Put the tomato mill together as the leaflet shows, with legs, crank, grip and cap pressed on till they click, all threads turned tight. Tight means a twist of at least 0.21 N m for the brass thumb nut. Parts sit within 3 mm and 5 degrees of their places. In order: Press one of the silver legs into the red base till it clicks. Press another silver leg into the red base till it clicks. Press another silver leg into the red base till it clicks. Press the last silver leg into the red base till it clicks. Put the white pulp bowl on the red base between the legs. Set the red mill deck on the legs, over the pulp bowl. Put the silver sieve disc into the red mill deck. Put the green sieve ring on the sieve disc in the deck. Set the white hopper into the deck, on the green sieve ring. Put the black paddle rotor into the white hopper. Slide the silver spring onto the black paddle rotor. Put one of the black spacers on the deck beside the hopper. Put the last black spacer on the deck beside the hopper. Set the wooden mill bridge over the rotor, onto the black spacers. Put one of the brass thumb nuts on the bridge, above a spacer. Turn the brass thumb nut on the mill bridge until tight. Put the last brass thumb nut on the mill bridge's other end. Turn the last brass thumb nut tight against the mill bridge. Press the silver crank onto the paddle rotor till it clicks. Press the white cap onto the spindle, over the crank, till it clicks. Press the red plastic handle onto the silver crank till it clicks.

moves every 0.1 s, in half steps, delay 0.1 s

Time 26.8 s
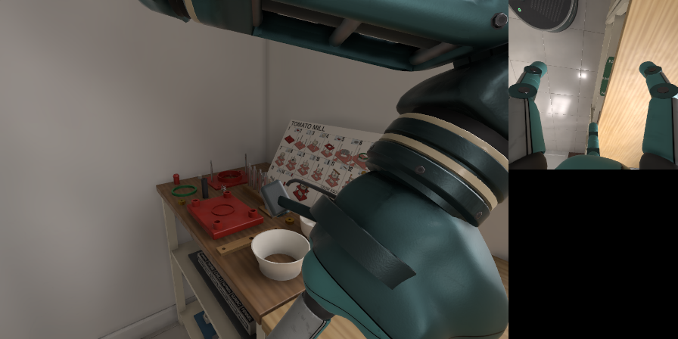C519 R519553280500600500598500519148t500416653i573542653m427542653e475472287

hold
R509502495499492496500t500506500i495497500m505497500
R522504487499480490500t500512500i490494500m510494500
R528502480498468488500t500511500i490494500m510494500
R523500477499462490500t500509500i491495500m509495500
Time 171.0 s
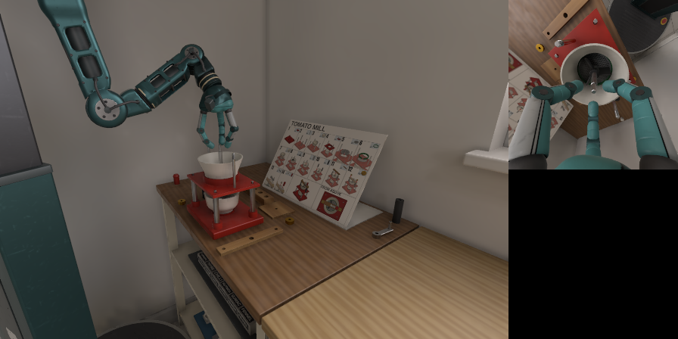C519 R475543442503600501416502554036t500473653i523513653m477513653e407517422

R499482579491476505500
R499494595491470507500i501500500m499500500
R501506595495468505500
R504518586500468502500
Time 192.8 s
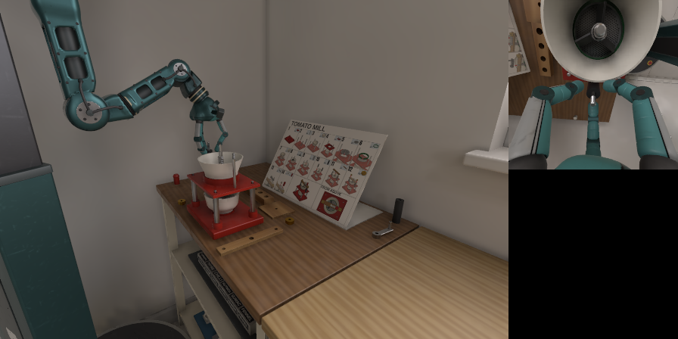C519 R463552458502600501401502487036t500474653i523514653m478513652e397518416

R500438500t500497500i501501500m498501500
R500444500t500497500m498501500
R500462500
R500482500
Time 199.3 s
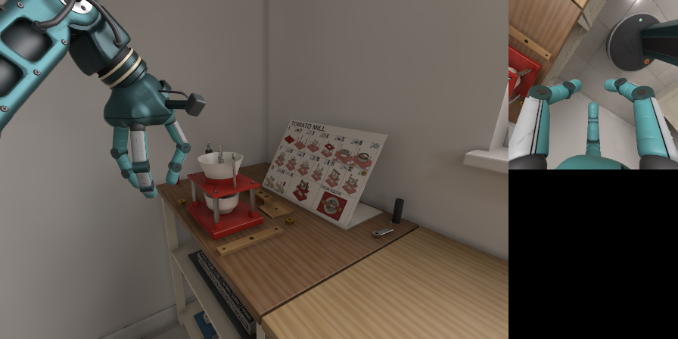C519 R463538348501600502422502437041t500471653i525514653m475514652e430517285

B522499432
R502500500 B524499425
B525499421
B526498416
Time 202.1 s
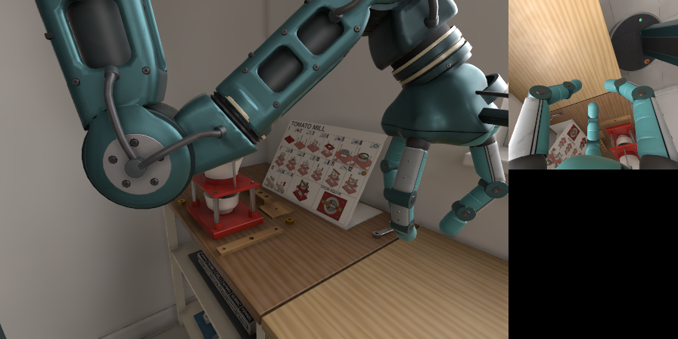C519 R546538316502600500407502536041t500471653i525514653m475514652e475517311

R520476544504496497500
R529466563506496497500
R537460578507496495500
R540458585507494495500
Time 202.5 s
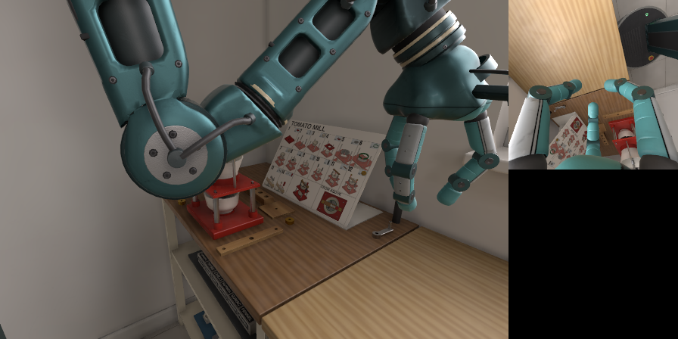C519 R552532328505600504406503533041t500471653i525514653m475514652e483515316

R540456587507494495500
R542454587509494495500
R540454587509494495500
R540454587507494495500
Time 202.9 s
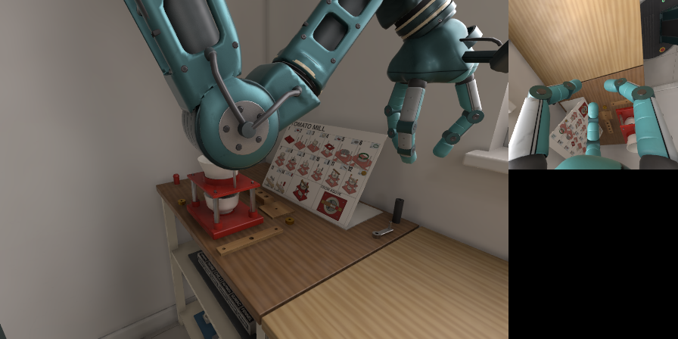C519 R561522347508599510404505529041t500471653i525514653m475514652e496510325

R540456585507494493500
R542456585509494493500
R542456587509494493500
R542454587507494493500
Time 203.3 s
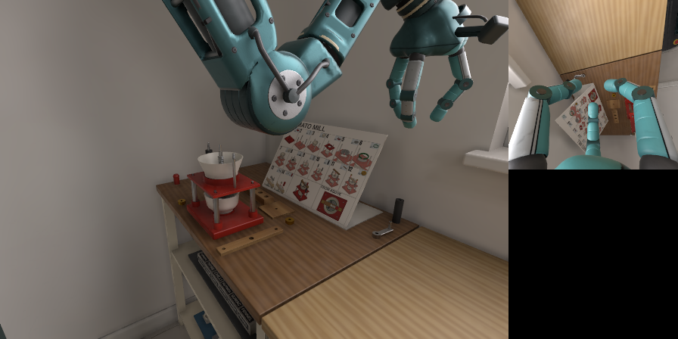C519 R570513365512598515404508525041t500471653i525514653m475514652e506503335

R540454587507494495500
R540454587509494493500
R540456585509494493500
R540456585507496493500
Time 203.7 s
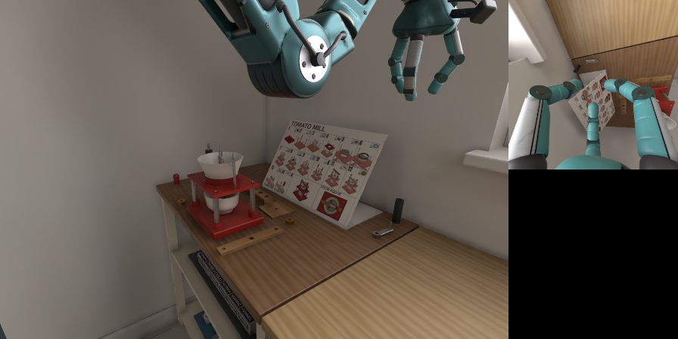C519 R579503384516597521403511521041t500471653i525514653m475514652e513493346

R540454585507496493500
R540454587509494493500
R540456585509494493500
R542456585507494491500
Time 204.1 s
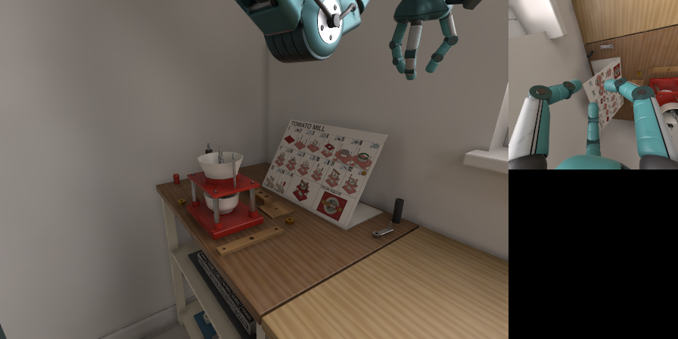C519 R588494403519595527403514518041t500471653i525514653m475514652e519480356

R542454585507494491500
R540454585507496493500
R537458580507496493500
R534464570507496493500
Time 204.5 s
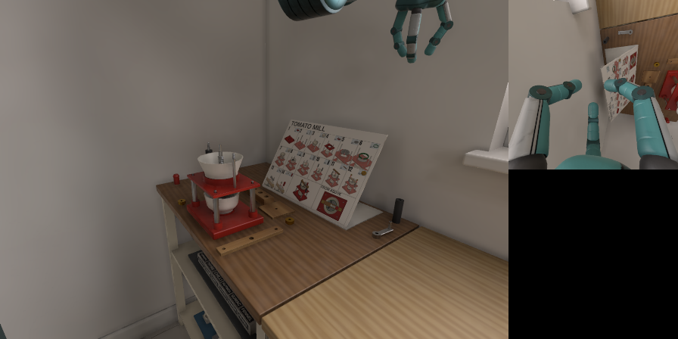C519 R597484421522592531403518515041t500471653i525514653m475514652e524462365

R525474549505496493500
R516482530503498495500
R508492513
hold
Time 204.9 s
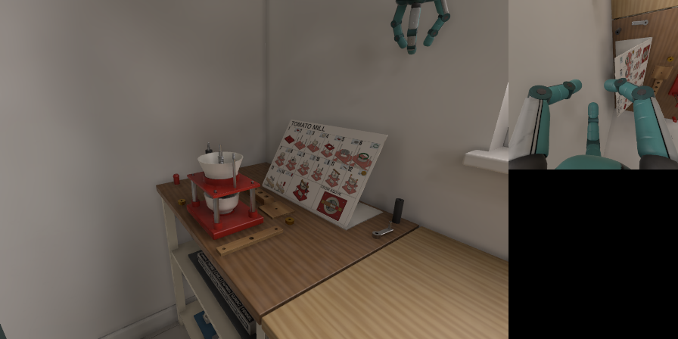C519 R601480429524591534403521514041t500471653i525514653m475514652e525453368

hold
hold
R507502493500502500500
R516500482500504500500
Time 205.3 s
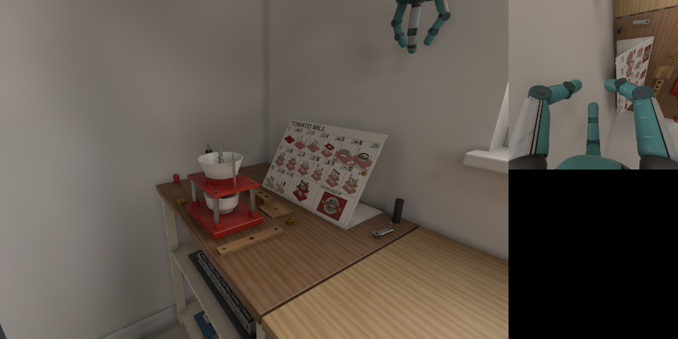C519 R601480428525591534403521515041t500471653i525514653m475514652e525452368

R528500466500506500500
R536500457500508500500
R533500459500508500500
R522500473500506500500
